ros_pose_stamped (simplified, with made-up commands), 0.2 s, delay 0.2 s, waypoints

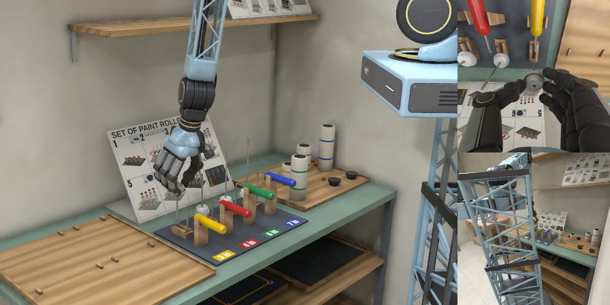R 643 -225 163, 20 -13 -97, 70 71 5, 31, tips 0 -27 176, 30 25 177, 0 27 178, -30 23 177. Base. Camera 507 1262 750, 0 -95 -32, -100 0 1
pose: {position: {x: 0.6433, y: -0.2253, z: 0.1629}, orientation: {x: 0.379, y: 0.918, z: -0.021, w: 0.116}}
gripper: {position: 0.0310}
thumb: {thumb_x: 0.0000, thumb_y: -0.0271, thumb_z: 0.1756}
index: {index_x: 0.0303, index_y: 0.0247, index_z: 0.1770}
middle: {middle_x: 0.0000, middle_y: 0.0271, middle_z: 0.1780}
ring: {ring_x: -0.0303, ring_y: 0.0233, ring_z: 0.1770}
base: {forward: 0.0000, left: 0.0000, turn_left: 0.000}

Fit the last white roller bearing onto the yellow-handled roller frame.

pose: {position: {x: 0.6431, y: -0.2252, z: 0.1552}, orientation: {x: 0.378, y: 0.918, z: -0.025, w: 0.115}}
gripper: {position: 0.0166}
thumb: {thumb_x: 0.0000, thumb_y: -0.0231, thumb_z: 0.1745}
index: {index_x: 0.0303, index_y: 0.0253, index_z: 0.1768}
middle: {middle_x: 0.0000, middle_y: 0.0201, middle_z: 0.1760}
ring: {ring_x: -0.0303, ring_y: 0.0240, ring_z: 0.1768}
